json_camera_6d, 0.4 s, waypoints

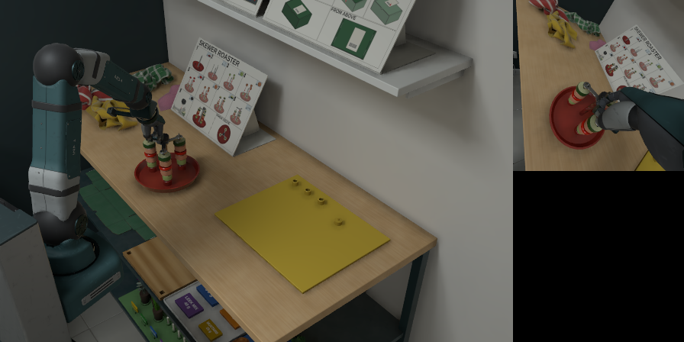R -308 -68 1712, -4 89 46, 30 -43 85, 0, tips 33 78 94, 28 103 124, 5 40 64. Base. Camera 1081, 0 -82 -57
{"arm": {"position": [-0.308, -0.068, 1.712], "rotation": [-0.953, -0.174, 0.249, 0.301, -0.428, 0.852], "gripper": 0.000, "thumb": [0.033, 0.078, 0.094], "index": [0.028, 0.103, 0.124], "middle": [0.005, 0.040, 0.064]}, "base": [0.000, 0.000, 0.000]}

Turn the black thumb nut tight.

{"arm": {"position": [-0.307, -0.082, 1.730], "rotation": [-0.956, -0.168, 0.242, 0.292, -0.429, 0.855], "gripper": 0.000, "thumb": [0.033, 0.078, 0.094], "index": [0.029, 0.110, 0.121], "middle": [0.005, 0.040, 0.064]}, "base": [0.000, 0.000, 0.000]}
